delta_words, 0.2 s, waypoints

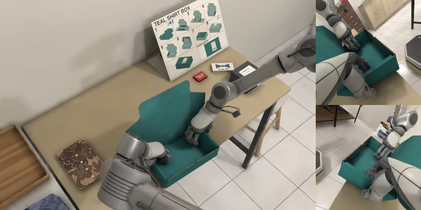R 185 1116 754, 4 100 3, -82 5 -57, 36, tips 15 26 134, 25 77 135, 7 80 135, -11 76 131. L 0 1127 628, -6 100 -4, -81 -7 -58, 61, tips 13 -15 134, 26 -95 135, 6 -88 136, -11 -87 132. Base. Camera 1148, 1 77 64, 100 -1 0

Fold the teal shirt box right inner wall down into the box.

R down 4 away 3 tipaway 3 tipright 5 close 5t500503500i500496500m500497500r500498500 L right 1 down 12 near 3 tipnear 1 tipleft 2 open 3t500500500i500499500m501495501r500499500 B500500500
